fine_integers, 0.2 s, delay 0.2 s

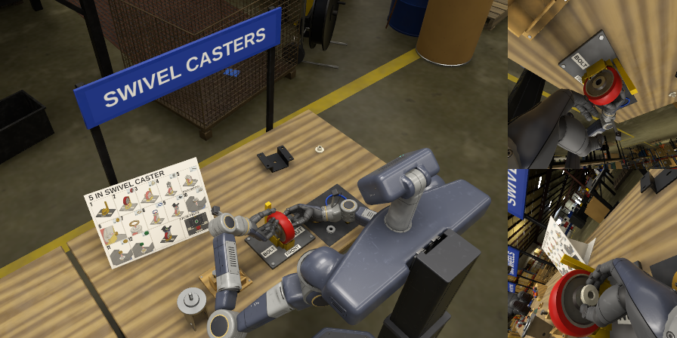R 455 -27 81, -1 100 -2, 98 1 -21, 33, tips 15 22 124, 24 69 125, 7 71 125, -10 42 56, -22 42 51. L 434 71 212, 1 -100 0, 18 0 98, 32, tips 15 -24 124, 24 -70 125, 7 -70 125, -10 -40 66, -22 -40 59. Base. Camera -309 729 1472, 55 -43 -72, -62 -78 -1
45514,-2703,8137,-13088,-10751,-10379,3322,1541,2160,12405,2384,6904,12517,665,7061,12494,-1002,4198,5606,-2184,4178,5078,43426,7083,21165,15681,1488,-1286,3151,1502,-2351,12439,2394,-6985,12501,660,-7018,12508,-963,-4002,6579,-2178,-3955,5915,0,0,0

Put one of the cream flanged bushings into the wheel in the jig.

45481,-1764,8183,-13094,-10746,-10369,1822,1611,3453,12143,2276,6144,12334,651,6386,12297,-1054,4151,5668,-2112,4098,5139,43424,7066,21179,15690,1486,-1285,3144,1511,-2272,12441,2397,-6978,12503,675,-7069,12507,-964,-3993,6577,-2167,-3951,5874,23,-20,0
